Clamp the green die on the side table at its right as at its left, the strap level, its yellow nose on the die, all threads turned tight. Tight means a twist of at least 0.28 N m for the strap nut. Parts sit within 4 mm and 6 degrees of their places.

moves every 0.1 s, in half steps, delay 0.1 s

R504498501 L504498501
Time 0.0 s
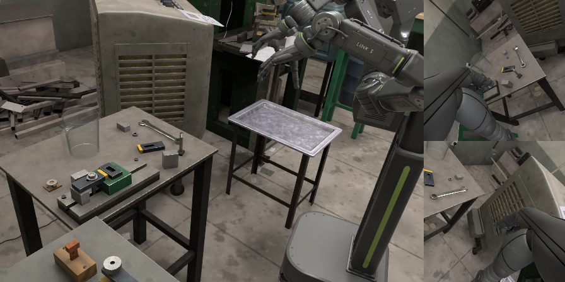C532 R560614584500600500409500542080t513490603i518589604m503590605r489590602l476588586e634555629 L556600495500600500591500458081t513510603i518411604m503410605r489410602l476412586e637578448

B502502502
B507508508
B514516517
R497502497 B521524525
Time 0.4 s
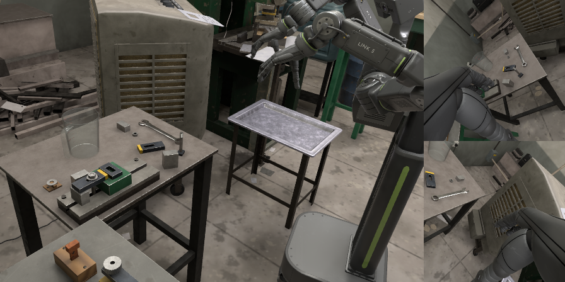C532 R558613582500600500409500540080t513490603i518589604m503590605r489590602l476588586e632555628 L555599493500600500592500460081t513510603i518411604m503410605r489410602l476412586e637578447

B527532533
B532539539
B537544545
B540548550
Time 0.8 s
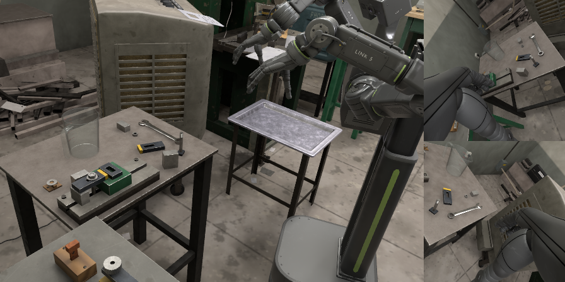C532 R539614562500600500405500531080t513490603i518589604m503590605r489590602l476588586e611555616 L545600472500600500595500469081t513510603i518411604m503410605r489410602l476412586e632578436

B542552553
B544554555
B544554555
B544553555
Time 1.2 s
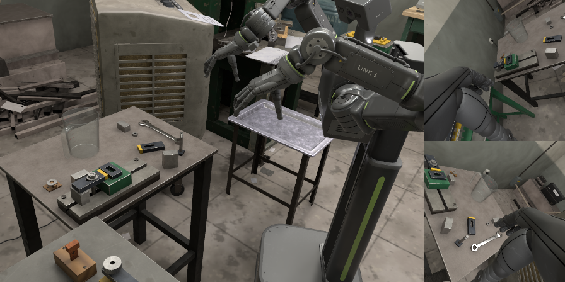C532 R515614527500600500401500516080t513490603i518589604m503590605r489590602l476588586e578555593 L534600440500600500599500484081t513510603i518411604m503410605r489410602l476412586e626578418

B542552552
B539548549
B535543544
B531537538
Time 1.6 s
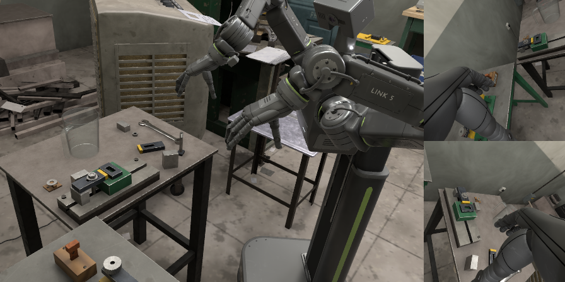C532 R497614490500600500400500501080t513490603i518589604m503590605r489590602l476588586e549555565 L529600407500600500600500499081t513510603i518411604m503410605r489410602l476412586e624578399

B526530531
B519522523
B512514515
B506506507
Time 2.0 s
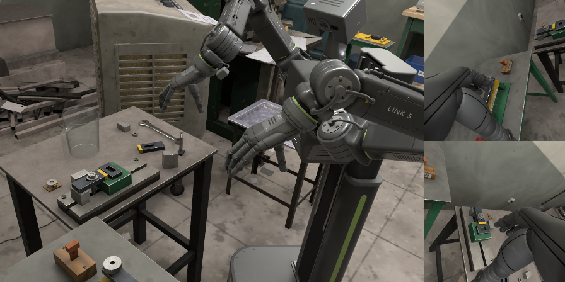C532 R489614469500600500400500492080t513490603i518589604m503590605r489590602l476588586e534555545 L528600388500600501600500508081t513510603i518411604m503410605r489410602l476412586e623578388

hold
hold
hold
hold
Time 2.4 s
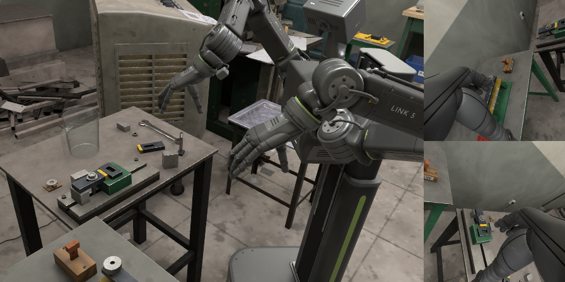C532 R489613468500600500400500492080t513490603i518589604m503590605r489590602l476588586e532555543 L529599388500600500600500508081t513510603i518411604m503410605r489410602l476412586e623578386

hold
hold
hold
hold
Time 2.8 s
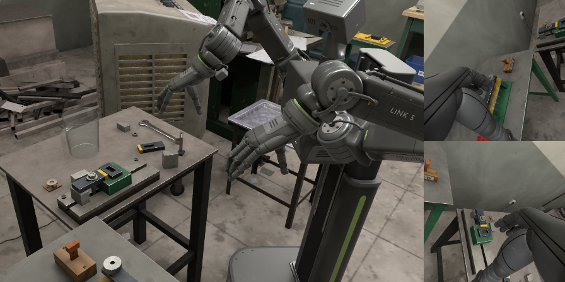C532 R489614467500600500400500492080t513490603i518589604m503590605r489590602l476588586e531555542 L529600387500600500600500508081t513510603i518411604m503410605r489410602l476412586e623578386

hold
hold
hold
Rr500499500
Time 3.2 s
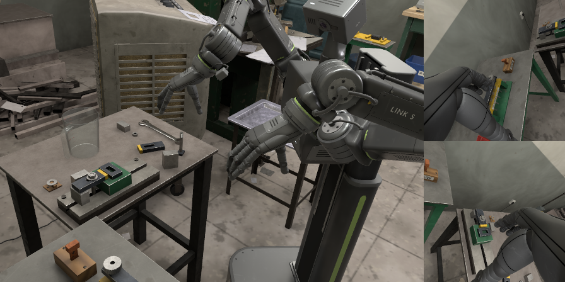C532 R489614467500600500400500492080t513490603i518589604m503590605r489590602l476588586e531555542 L529600387500600500600500508081t513510603i518411604m503410605r489410602l476412586e623578386

Ri501500500r500485501l500495502
Ri502500500m501500500r500459492l503472506
Rm502500500r502448467l506450491
Rr502464457l506453467
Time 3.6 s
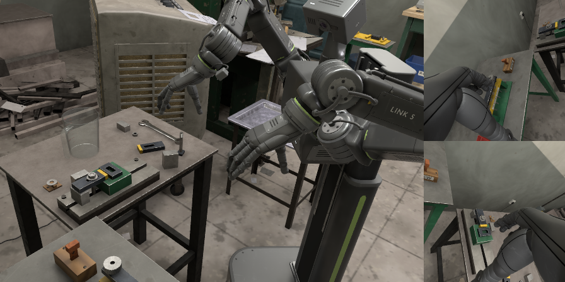C532 R489614467500600500400500492080t513490603i519589604m504590605r489559599l478569591e531555542 L529600387500600500600500508081t513510603i518411604m503410605r489410602l476412586e623578386

Rr502486465l502474462
Rl501496474
Rl501501492
R502500504t500502501i500495501m500498500r500500497l500501496
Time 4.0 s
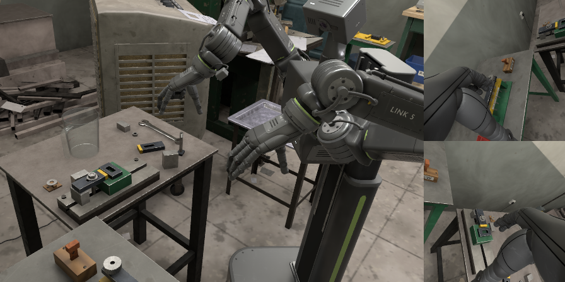C532 R489614467500600500400500492080t513489603i520589604m505590605r492534558l482532554e531555542 L529600387500600500600500508081t513510603i518411604m503410605r489410602l476412586e623578386

R501508517500502500500t500507501i500490501m500492500
R502520534500504500500t500511501i500486501m500488500r500500499
R501536559500508500500t500513501i500488500m500488500
R501552584500512500500t500512500i500489500m500488500
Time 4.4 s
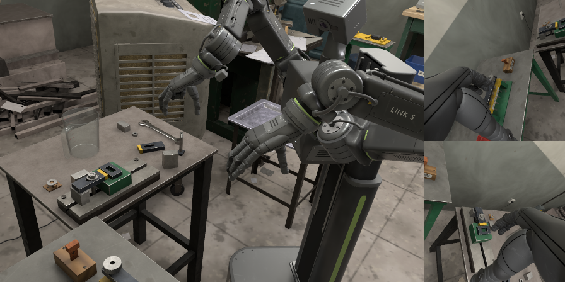C532 R489616470500600500400500493067t513498605i520576606m505580605r492534555l482533550e531555544 L529600387500600500600500508081t513510603i518411604m503410605r489410602l476412586e623578386

R499564603500516500500t500511500i500489500m500488500
R501572616500518500500t500512500i500490500m500488500e486514579
R502578622500518500500t500510500i500495500m500495500e484522582
R500580623500520500500t500503500i500497500m500495500
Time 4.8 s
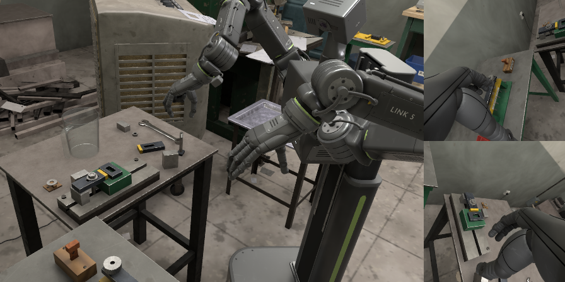C532 R488626486500600500400500501039t513513605i520563606m505565605r492534555l482533550e530556554 L529600387500600500600500508081t513510603i518411604m503410605r489410602l476412586e623578386

R500580623500520500500m500499500
R500580623501520499500t500505499i500496499m500496499r500500499
R502580625501520499500t500501500i501500500m500499500r500501500e496528574
R502580625501518499500t500505499i500498499m500497499e492542581
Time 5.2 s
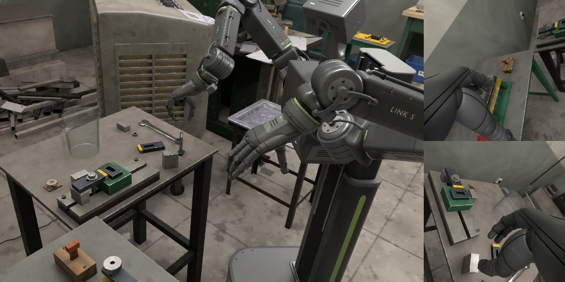C532 R488637503500600499401500511034t513515605i520561605m505563605r492533555l482533550e528560567 L529600387500600500600500508081t513510603i518411604m503410605r489410602l476412586e623578386

R502580625500518500500t500499500i500502500m500500501r500500501e491558591
R500580623500518500500
R500576615501518501500t500499500m500501500
R501570605501516501500e503560575
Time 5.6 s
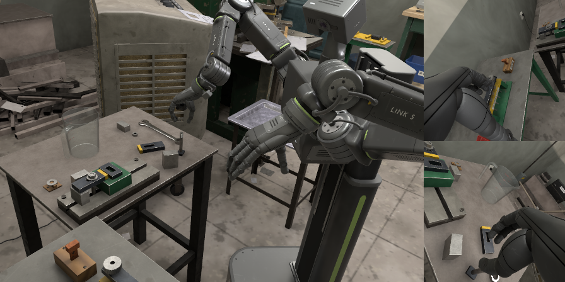C532 R488652525500600499402500522032t513517604i520561605m505562606r492534556l482533550e527568582 L529600387500600500600500508081t513510603i518411604m503410605r489410602l476412586e623578386

R502562574501512501500e495562560
R503554545500508500500e489556536
R501538520e487538515
Re492518503
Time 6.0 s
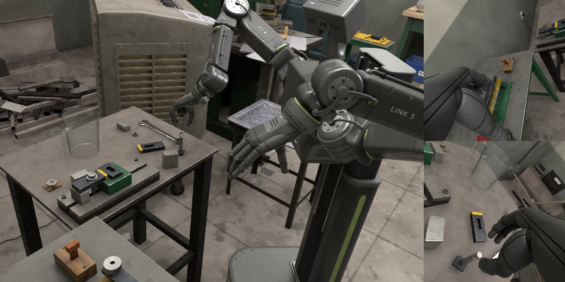C532 R488662536500600499404500528032t513517604i520562605m505562605r492534556l482533550e527577592 L529600388500600500600500508081t513510603i518411604m503410605r489410602l476412586e623578386

hold
hold
hold
hold
hold
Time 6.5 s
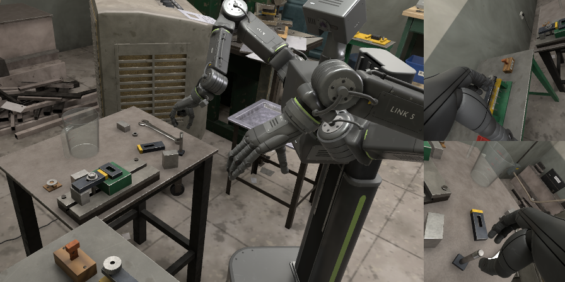C532 R487663536500600500404500529032t513517604i520562605m505562605r492534556l482533550e526579593 L529600388500600500600500508081t513510603i518411604m503410605r489410602l476412586e623578386

hold
R503498503
hold
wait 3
R503514500502502504500t500504500i500496500m500496500
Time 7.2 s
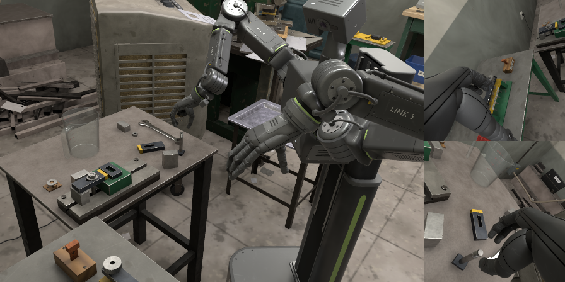C532 R488663537500600500404500529032t513517604i520562605m505562605r492534556l482533550e526579593 L529600388500600500600500508081t513510603i518411604m503410605r489410602l476412586e623578386

R503530500503502508500
R504552498506502511500t500501500i500501500m500501500
R503568500505502512500t500510498i500496499m500496499r500500498l501500499
R503576500t500501500i500498500m500498500r500500499l501500500
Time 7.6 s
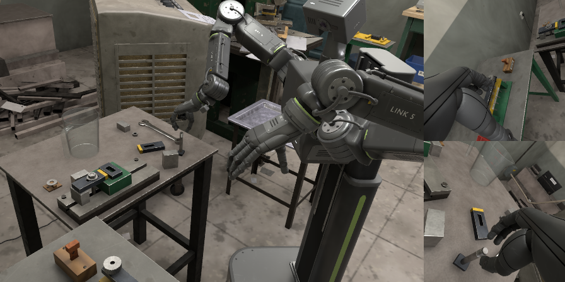C532 R488668536496600502405496529027t513520604i520560605m505560605r492534556l482533550e523581591 L529600387500600500600500508081t513510603i518411604m503410605r489410602l476412586e623578386

R503574500500502506500t500506499i500496500m500496500e463550475
R501564501t501515495i499491498m500492497r500500498l500500498e470540476
R503550503t500497501i500501500m500501500r500500501l500500501
R504536501i500503501m500503501l500500501
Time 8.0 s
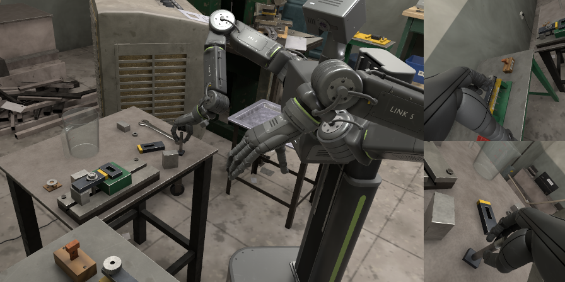C532 R488680536493600503405492530008t513532602i519552604m505553603r492534554l482533549e517589587 L529600388500600500600500508081t513510603i518411604m503410605r489410602l476412586e623578386

R501526501t499489503
R501516501
Rt500499500
hold
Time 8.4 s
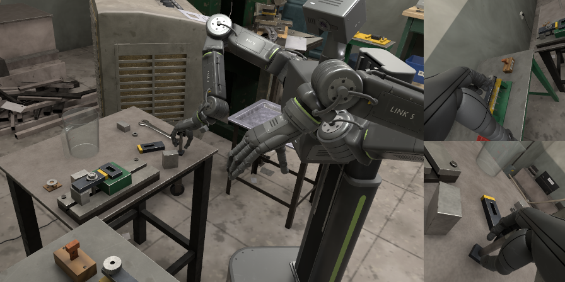C532 R488684536493600503405492530023t512521605i520557605m505557605r492534556l482533550e515593585 L529600387500600500600500508081t513510603i518411604m503410605r489410602l476412586e623578386

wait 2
Rt500501500i500498500m500499500
Rt500505500i500495500m500496500
Ri500495500
Rt500504500i500494500m500496500
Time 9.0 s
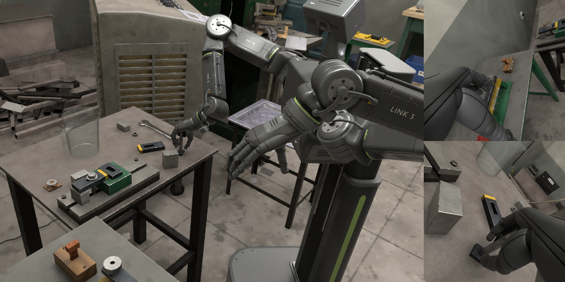C532 R488684536493600503405492530019t513523604i520555606m505556605r492534556l482533550e515593585 L529600387500600500600500508081t513510603i518411604m503410605r489410602l476412586e623578386

Rt500504500i500494500m500496500
Rt500504500i500494500m500496500
Rt500504500i500494500m500495500
Rt500504500i500493499m500495500
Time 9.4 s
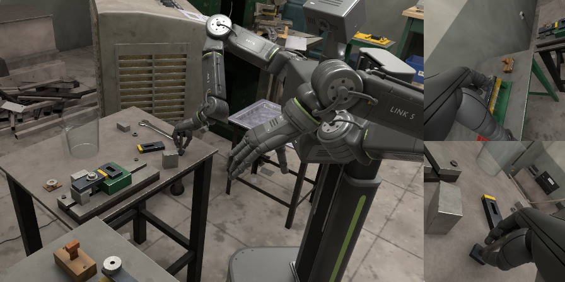C532 R488684536493600503405492530008t513529604i520548606m505551605r492534556l482533550e515593585 L529600387500600500600500508081t513510603i518411604m503410605r489410602l476412586e623578386

Rt500502500i500498499m500499500
Rt501507497i499498498m500498498r500500499l500500499
Rt501510496i499497498m500497497r500500497l500500498
R501494501l501500498
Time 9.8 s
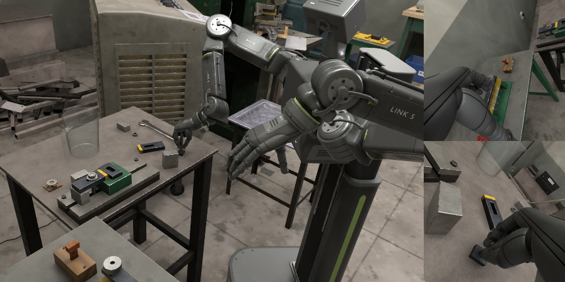C532 R488684536493600503405492530005t513530605i520545605m505549605r492534556l482533550e515593585 L529600387500600500600500508081t513510603i518411604m503410605r489410602l476412586e623578386

R501482501i499495499m500495499r500500497l501500498
R500466500499502501500m500495498l501500498
R499452499497502503500r500500498l500500498
R488432484493508507500r500500498l500500498e516462503
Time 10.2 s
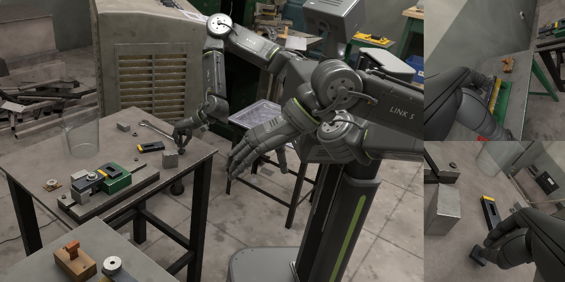C532 R488683536493600503405492530003t513531604i520545605m505550605r492534552l483533547e516592586 L529600387500600500600500508081t513510603i518411604m503410605r489410602l476412586e623578386

R475418467488512511500e514456494
R454414443482518514500i499497499r500500498l500500498e501460472
R437422423478520515500e489472453
R425448407475522516500e472494432
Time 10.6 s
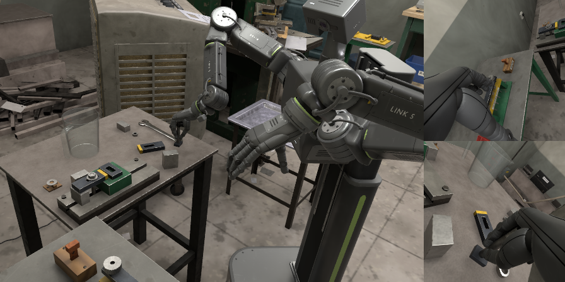C532 R484671532488599498407490536003t513531604i520544605m506549605r492533550l482533545e518586585 L529600388500600500600500508081t513510603i518411604m503410605r489410602l476412586e623578386

R420478400475524516500t501508498r500501498l500501499e460514419
R434524415474522514500e454544425
R452566439475520513500e455570439
R474586466479514511500e465572458
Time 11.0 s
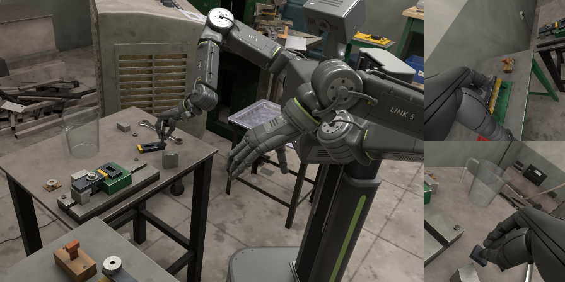C532 R471666517479597487414488549003t513531604i520544606m506549605r492534548l482534543e513586574 L529600387500600500600500508081t513510603i518411604m503410605r489410602l476412586e623578386

R488584487m499495498r499501499l500501499
R497566497493504505500
R501548501497502503500
R503530503
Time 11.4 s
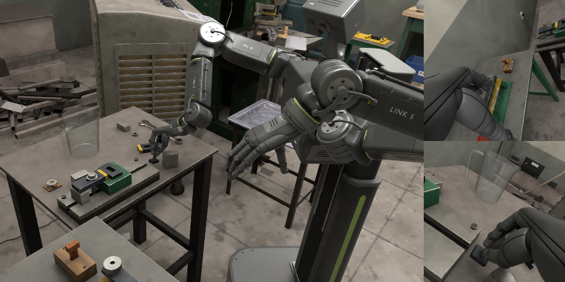C532 R468677512474595481417489555003t513531604i520544606m505549605r492535547l482534543e508597568 L529600387500600500600500508081t513510603i518411604m503410605r489410602l476412586e623579386

hold
R501506501
hold
hold
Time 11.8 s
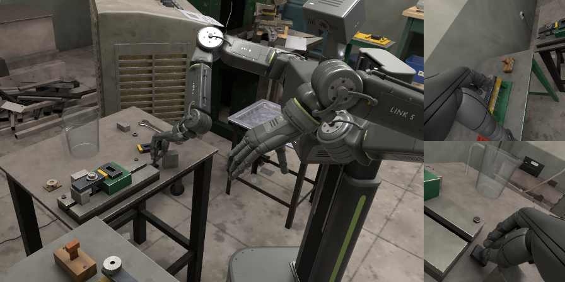C532 R468682512473594480418489556003t513531604i520544606m505549605r491535547l482535542e507600568 L529600387500600500600500508081t513510603i518411604m503410605r489410602l476412586e623579386

hold
R501498501499496501500
R500498500498494506500
R500500500496490507500t500507498r500501500
R500500500496490507500l500500501
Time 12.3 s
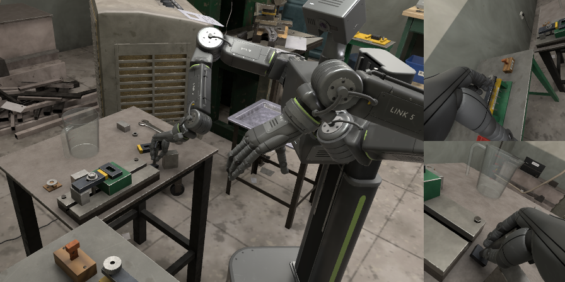C532 R468682512473594480418488555003t513531604i520544606m505549605r491535547l482535542e507600568 L529600387500600500600500508081t513510603i518411604m503410605r489410602l476412586e623579386

R500500500498492506500t500506498
Rr500500501
Ri499498499
hold
